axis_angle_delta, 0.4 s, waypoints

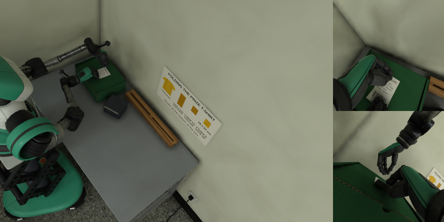R 597 156 122, 76 -8 -65, 65 -5 76, 0, tips 15 40 124, 20 51 126, 4 51 125, -12 49 121, -28 49 109. L 690 149 156, 5 -54 -84, -70 -62 36, 0, tips 15 -44 123, 21 -53 125, 5 -52 125, -12 -51 121, -28 -53 109. Base. Camera -82 -816 1534, 50 27 -82, 70 -69 19

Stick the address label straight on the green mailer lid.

right position: 0.0 -0.3 0.1; rotation: -0.03 -0.69 0.72 0.7; gripper: 0.0; thumb: 0.0 1.1 -0.4; index: -0.1 -1.1 -0.4; middle: 0.1 -0.3 -0.2; ring: 0.0 -0.2 -0.1; little: 0.0 0.1 0.0
left position: 0.1 0.0 0.0; thumb: 0.1 -0.3 0.0; index: 0.0 0.2 -0.1; middle: 0.0 0.1 0.0; ring: 0.0 0.0 0.0; little: 0.0 0.0 0.0
base: 0.0 0.0 0.0
